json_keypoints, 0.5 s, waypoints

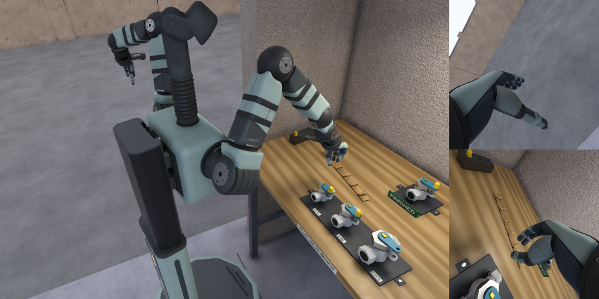R 503 -190 138, 1 -3 -100, 99 13 0, 23, tips 13 22 105, 20 57 105, 5 57 105, -8 34 56. L 75 631 318, 0 2 -100, -31 -95 -2, 81, tips 13 10 103, 18 -89 104, 3 -89 105, -11 -90 102. Base. Camera -239 -703 810, 41 70 -58, 84 -54 -7
{"right": {"points": [502.3, -186.1, 258.2, 481.8, -192.8, 138.3, 524.3, -187.1, 138.3], "thumb": [12.5, 21.6, 104.5], "index": [20.0, 56.7, 105.4], "middle": [5.1, 57.3, 105.1], "ring": [-8.4, 33.9, 55.7]}, "left": {"points": [74.4, 628.1, 438.3, 58.9, 583.3, 317.1, 90.2, 678.9, 319.5], "thumb": [12.6, 10.3, 103.3], "index": [17.7, -89.0, 104.3], "middle": [3.4, -89.5, 105.3], "ring": [-10.6, -90.1, 102.1]}, "base": [0.0, 0.0, 0.000]}

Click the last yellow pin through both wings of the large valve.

{"right": {"points": [571.6, -6.0, 238.4, 552.8, -15.5, 118.3, 593.7, -2.3, 118.6], "thumb": [12.7, 21.4, 104.3], "index": [20.0, 56.6, 105.4], "middle": [5.1, 57.8, 105.2], "ring": [-8.4, 33.9, 56.0]}, "left": {"points": [74.5, 627.7, 438.4, 59.0, 582.9, 317.2, 90.3, 678.4, 319.6]}}
